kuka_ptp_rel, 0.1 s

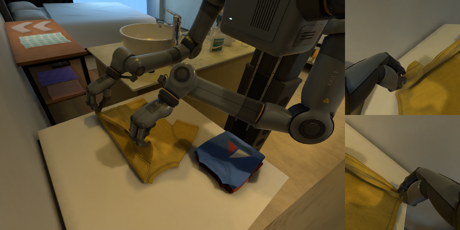R joints 6 18 -20 95 8 -48 14, 605 -189 827, 18 4 -98, 96 21 19, 0, tips 18 48 119, 24 55 124, 6 56 124, -13 52 121. L joints 8 19 -49 107 -26 -78 68, 513 69 871, 17 4 -98, -96 -22 -18, 0, tips 18 -46 120, 25 -59 125, 6 -57 124, -13 -53 121. Torso joints 720. Base. Camera 615 430 1274, -38 -67 -64, -89 45 6

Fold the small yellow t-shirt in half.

R: PTP_REL {A1 -0.46, A2 -0.06, A3 -0.02, A4 0.19, A5 -0.28, A6 0.47, A7 0.02}
L: PTP_REL {A1 -0.94, A2 0.47, A3 -0.85, A4 0.01, A5 -1.66, A6 0.89, A7 1.43}
